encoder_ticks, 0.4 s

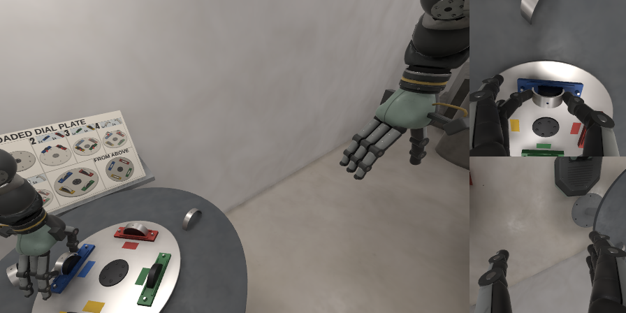R joints -7 144 20 105 -79 53 34, 432 -381 342, -1 0 -100, 0 100 0, 126, tips 0 -75 145, 23 74 147, 0 74 147, -23 74 147. L joints 121 54 -131 101 -71 14 -63, 523 371 59, 1 0 -100, 96 -28 1, 47, tips 0 33 145, 23 -77 145, 0 -31 147, -23 -78 145. Torso joints 686. Base. Camera 142 -15 583, 82 -15 -55, -18 -98 0
1972,3690,2272,3244,1154,2655,2435,126,0,-75,145,23,74,147,0,74,147,-23,74,147,3425,2661,553,3201,1245,2206,1331,47,0,33,145,23,-77,145,0,-31,147,-23,-78,145,686,0,0,2048

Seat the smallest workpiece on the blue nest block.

1972,3690,2272,3244,1154,2655,2435,126,0,-75,145,23,74,147,0,74,147,-23,74,147,3418,2651,554,3192,1247,2211,1327,32,0,23,143,23,-77,145,0,-16,143,-23,-78,145,686,0,0,2048
